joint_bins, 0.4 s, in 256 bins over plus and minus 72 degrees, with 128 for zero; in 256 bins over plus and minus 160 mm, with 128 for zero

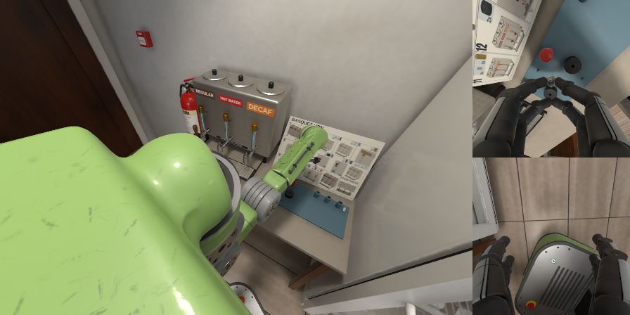R joints 0 -33 45 29 154 50 -31, 224 -234 436, -3 -15 -99, -89 -45 9, 126, tips 18 -74 147, 18 74 147, -18 74 147, -18 -74 147. L joints 15 3 80 21 38 -130 86, 541 362 874, -3 15 -99, -55 -83 -11, 9, tips 19 11 147, 18 -13 147, -18 -5 145, -18 8 145. Torso joints 650. Base. Head 58 46. Camera 75 69 1499, 37 59 -72, 85 -53 0

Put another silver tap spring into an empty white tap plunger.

128 128 128 128 128 128 128 255 128 128 128 128 128 128 128 128 128 128 128 128 136 117 133 144 124 127 90 0 128 128 128 128 128 128 128 128 128 128 128 128 128 128 128 128 128 128
